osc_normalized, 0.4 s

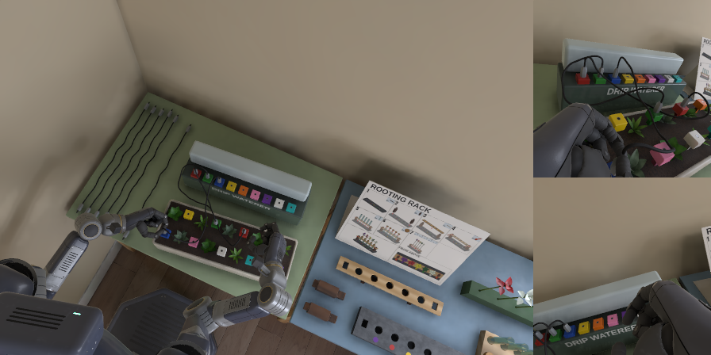R 477 -221 301, 27 73 -63, 94 -35 0, 12, tips 17 28 106, 17 66 108, 7 44 74, -10 41 66, -22 39 60. L 390 57 156, -7 -79 -61, -100 6 3, 0, tips 18 -38 106, 20 -49 107, 7 -43 67, -10 -40 60, -21 -39 54. Base. Camera 200 -272 1477, 36 7 -93, 40 -91 8

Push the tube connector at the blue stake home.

[-0.001, -0.002, 0.000, 0.000, 0.000, 0.000, 0.76, 0.000, 0.000, 0.000, 0.000, 0.000, 0.000, 0.000, 0.000, 0.000, 0.000, 0.000, 0.000, 0.000, 0.000, 0.000, 0.014, -0.007, -0.064, 0.007, 0.002, 0.112, 1.00, -0.005, 0.039, 0.032, -0.006, -0.031, 0.039, 0.000, 0.000, -0.017, 0.001, -0.006, -0.009, -0.002, -0.007, -0.011, 0.000, 0.000, 0.000]
